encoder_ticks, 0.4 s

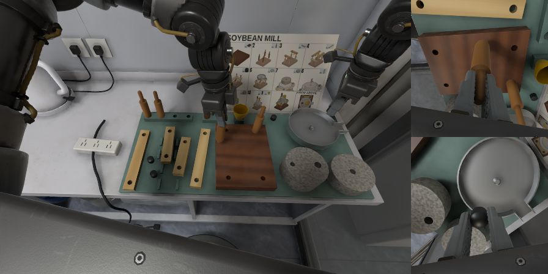R joints 116 26 -128 87 -65 25 78, 589 -278 961, 0 1 -100, 94 -34 0, 22. L joints 112 13 -112 107 -56 16 89, 480 40 954, -2 -20 -98, 99 -12 1, 13. Torso joints 692. Base. Head 12 55. Camera 121 15 1377, 56 12 -82, 21 -98 0
3369,2349,593,3039,1305,2329,2936,22,3321,2197,777,3266,1412,2227,3063,13,692,0,0,2048,2185,2674

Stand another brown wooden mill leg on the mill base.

3369,2349,593,3040,1306,2327,2937,0,3320,2054,826,3255,1421,2220,3126,0,693,0,0,2048,2185,2674
